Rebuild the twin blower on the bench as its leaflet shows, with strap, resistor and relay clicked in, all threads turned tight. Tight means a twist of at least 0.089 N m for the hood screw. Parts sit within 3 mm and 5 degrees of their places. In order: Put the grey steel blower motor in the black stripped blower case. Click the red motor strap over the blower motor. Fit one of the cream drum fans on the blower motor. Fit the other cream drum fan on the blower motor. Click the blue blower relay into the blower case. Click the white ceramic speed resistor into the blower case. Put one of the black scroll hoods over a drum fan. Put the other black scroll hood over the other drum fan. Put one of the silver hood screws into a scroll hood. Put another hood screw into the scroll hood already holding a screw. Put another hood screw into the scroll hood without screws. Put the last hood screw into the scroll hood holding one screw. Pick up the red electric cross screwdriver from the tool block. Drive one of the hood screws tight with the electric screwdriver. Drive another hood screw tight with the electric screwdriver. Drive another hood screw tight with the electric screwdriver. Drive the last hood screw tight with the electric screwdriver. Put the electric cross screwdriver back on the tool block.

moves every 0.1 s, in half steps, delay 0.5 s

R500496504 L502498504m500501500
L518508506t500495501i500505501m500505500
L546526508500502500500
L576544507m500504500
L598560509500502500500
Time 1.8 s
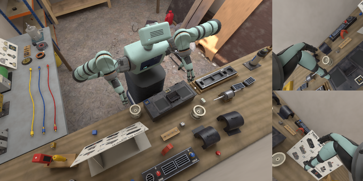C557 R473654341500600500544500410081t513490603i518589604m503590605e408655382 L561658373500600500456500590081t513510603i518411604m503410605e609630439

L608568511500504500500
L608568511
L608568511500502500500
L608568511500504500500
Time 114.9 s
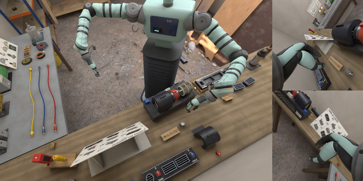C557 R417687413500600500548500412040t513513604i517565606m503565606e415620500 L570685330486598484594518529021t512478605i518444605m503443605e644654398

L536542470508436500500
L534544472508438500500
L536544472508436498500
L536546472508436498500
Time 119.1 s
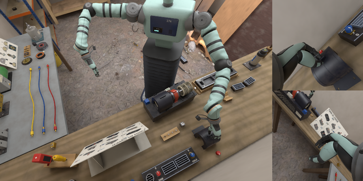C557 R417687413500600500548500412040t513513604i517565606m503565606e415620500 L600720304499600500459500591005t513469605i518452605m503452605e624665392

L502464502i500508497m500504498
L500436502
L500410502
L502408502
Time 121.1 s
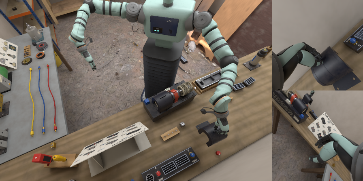C557 R417669413500600500548500412040t513513604i517565606m503565606e416614503 L600697304499600500459500591001t512467604i518454605m503453605e628657390

B500498504
B501495511
L500496502 B503491520
B504486528
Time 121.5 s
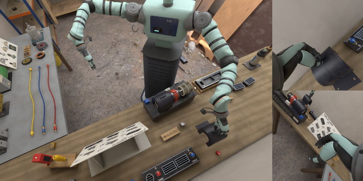C557 R417668412500600500548500412040t513513604i517565606m503565606e416614503 L600697304499600500459500591001t513467604i518454605m503453605e628657390

B505483535
R494500504 B506480543
B507476550
B508473556
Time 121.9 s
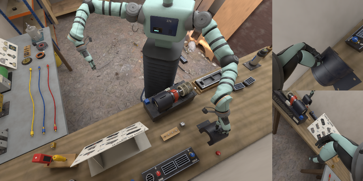C557 R419668409500600500551500414040t513513604i517565606m503565606e414614499 L605697306499600500456499590001t513467604i518454605m503453605e629657393

B509471561
B510469567
B511466572
B512464575
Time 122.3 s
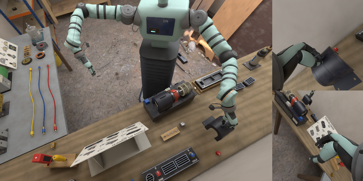C557 R420668393500600500561500421040t513513604i517565606m503565606e404614482 L618697315499600500445500583001t513467604i518454605m503453605e631657405

B512463578
B512463580
B513462581
B513461582
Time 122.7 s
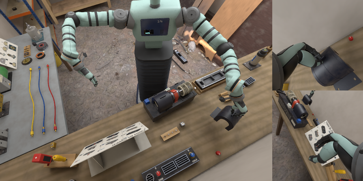C557 R427668370500600500576500435040t513513604i517565606m503565606e393614454 L637697333499600500429500570001t513467604i518454605m503453605e632657423

B513462581
B513463580
B512463578
B511464575
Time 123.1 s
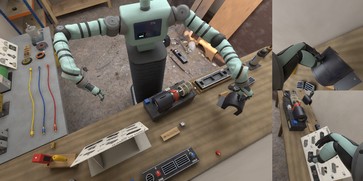C557 R441668344500600500590500456040t513513604i517565606m503565606e389614417 L654697359499600500414500551001t513467604i518454605m503453605e627657445

B511467571
B510469567
B509471562
Lt503488496m500505498 B509473556
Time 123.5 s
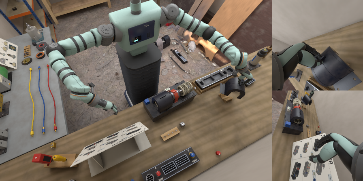C557 R462668321500600500598500479040t513513604i517565606m503565606e393614380 L664697388499600500404500529001t513467604i518454605m503453605e617657466

B507476549
B506480543
B505483535
B504487527
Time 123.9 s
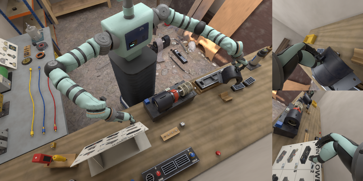C557 R481668309500600500600500497040t513513604i517565606m503565606e401614357 L667697411500600500401500510001t513467604i518454605m503453605e609657478

B503491520
B501494512
hold
hold
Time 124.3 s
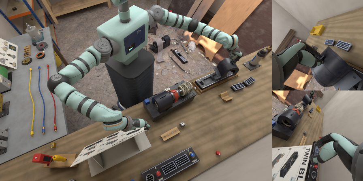C557 R497668301500600500599500512040t513513604i517565606m503565606e412614336 L667697430500600500400500496001t514468604i518454605m503454605e598657488

hold
hold
Lt501488496
hold
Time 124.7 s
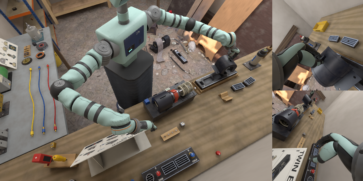C557 R503668299500600500599500517040t513513604i517565606m503565606e417614328 L666697436500600500400500491001t514468604i518454605m503454605e593657492

hold
hold
hold
L478476490500510500500
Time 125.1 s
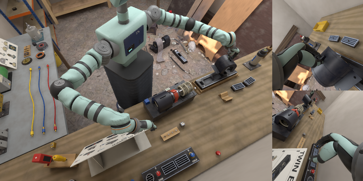C557 R503668300500600500599500517040t513513604i517565606m503565606e417614328 L666697437500600500400500491001t514468604i518454605m503454605e593657491

L458452476500520500500
L440432468500528500500
L426418461500534500500
L420412457500536500500
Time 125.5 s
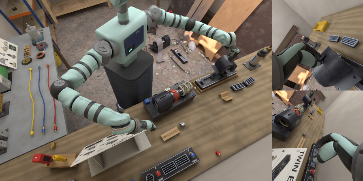C557 R503668299500600500599500517040t513513604i517565606m503565606e417614328 L666697436500600500400500491001t514468605i518454605m503454605e593657491

L420416455500538502500
L416428451498538502500
L410446447500538502500
L404466445500538502500
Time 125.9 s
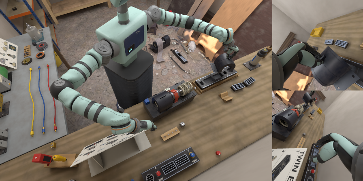C557 R503668299500600500599500517040t513513604i517565606m503565606e417614328 L656687431500600500400500507001t514468605i518454605m503454605e593656495

L396484441500538502500
L392492439500538502500
L392494439500538502500t500488496
L392496439498538502500
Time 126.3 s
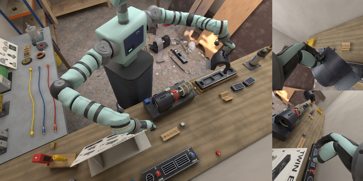C557 R503668299500600500599500517040t513513604i517565606m503565606e417614328 L635670419501600499407501538001t514468605i518454605m503454605e595651496

L392496437498538502500
L394496439500538502500
L394496439500538502500e492514432
L396496441498536502500e487516430
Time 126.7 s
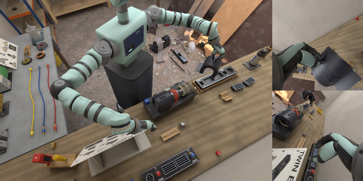C557 R503668299500600500599500517040t513513604i517565606m503565606e417614328 L613668406500600500422500562001t513468605i518454605m503454605e595652490

L408498449498534500500e484516436
L440510468500522500500e486518462
L472522488500510502500
L492518500
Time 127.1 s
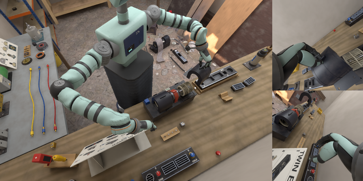C557 R503668299500600500599500517040t513513604i517565606m503565606e417614328 L592668394500600500439500579001t513468605i518454605m503454605e595653481

hold
L500496504498500500500
hold
hold
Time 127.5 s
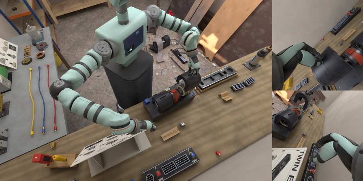C557 R503668299500600500599500517040t513513604i517565606m503565606e417614328 L575671384499600500457500590001t513468605i518454605m503454605e591657469

hold
hold
hold
hold
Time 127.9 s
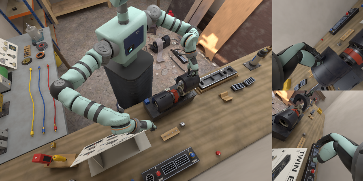C557 R503668299500600500599500517040t513513604i517565606m503565606e417614328 L575672384499600499457500590001t513468605i518454605m503454605e591658469

hold
L500498504
hold
L500496504
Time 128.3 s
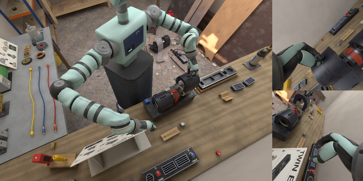C557 R503668299500600500599500517040t513513604i517565606m503565606e417614328 L575672384499600499457500590001t513468605i518454605m503454605e591658469

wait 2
L500518502502498498500
L500542500504496498500
L498556500
L498560502
L500554504
L500544504
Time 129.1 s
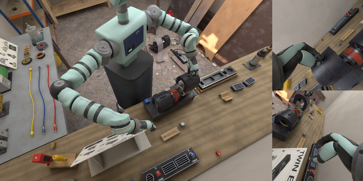C557 R503668299500600500599500517040t513513604i517565606m503565606e417614328 L575673384499600499457500590001t513468605i518454605m503454605e591659469

L500530504
L500518502
hold
hold
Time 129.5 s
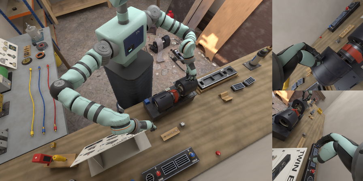C557 R503668299500600500599500517040t513513604i517565606m503565606e417614328 L575686383500600501456499590001t513468605i518454605m503454605e587667471

L500496504
hold
hold
L498506502500498500500
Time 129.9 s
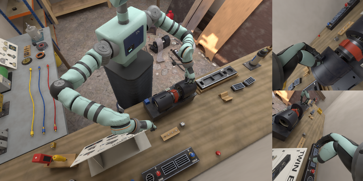C557 R503668299500600500599500517040t513513604i517565606m503565606e417614328 L575692383500600501456499590001t513468605i518454605m503454605e586669472

L498514502502496502500
L500516502
L500514502500500500500
hold
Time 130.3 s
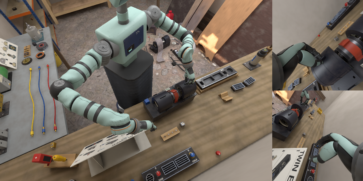C557 R503668299500600500599500517040t513513604i517565606m503565606e417614328 L575692383500600501456499590001t513468605i518454605m503454605e586670473

L498500504
hold
hold
hold
